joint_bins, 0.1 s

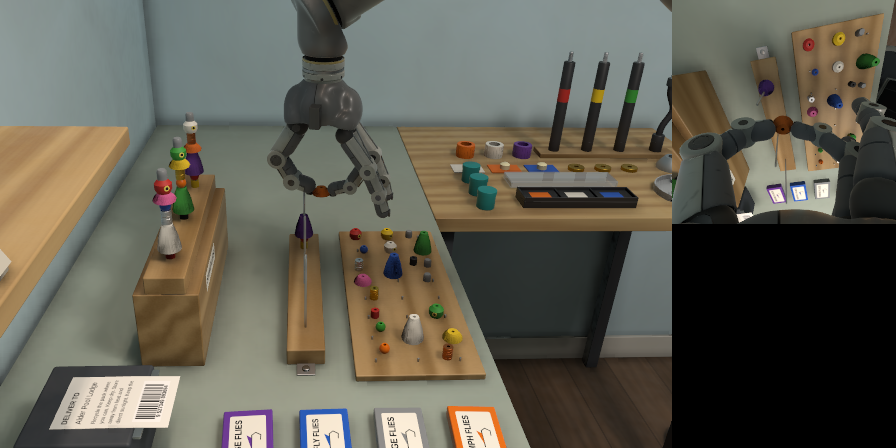R joints -33 49 -54 91 23 74 119, 655 -32 130, 0 0 -100, -99 -14 0, 18, tips 0 -23 158, 30 96 176, 0 19 160, -30 97 176. Torso joints 734. Camera 370 827 538, 26 -85 -45, -95 -30 2

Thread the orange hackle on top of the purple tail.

134 130 130 119 125 133 124 6 128 128 128 128 128 128 128 128 128 128 128 128 128
